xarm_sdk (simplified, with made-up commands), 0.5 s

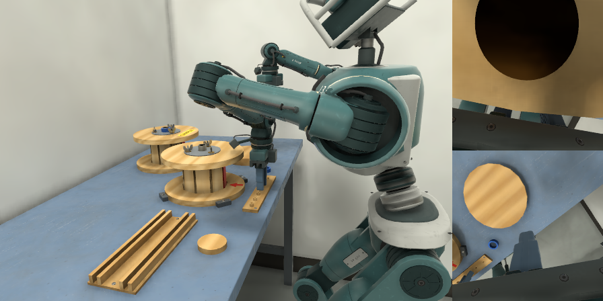R 355 -433 218, 0 0 -100, -47 -88 0, 0. L 305 -50 28, 1 0 -100, -1 -100 0, 31. Base. Camera 81 904 424, 32 -91 -28, -95 -32 -5
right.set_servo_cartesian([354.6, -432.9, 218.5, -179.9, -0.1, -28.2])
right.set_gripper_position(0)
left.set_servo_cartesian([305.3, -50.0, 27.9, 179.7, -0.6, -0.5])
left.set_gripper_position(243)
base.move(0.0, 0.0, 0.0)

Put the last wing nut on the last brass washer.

left.set_servo_cartesian([308.0, -49.0, 71.3, 179.8, -0.6, 2.1])
left.set_gripper_position(1)
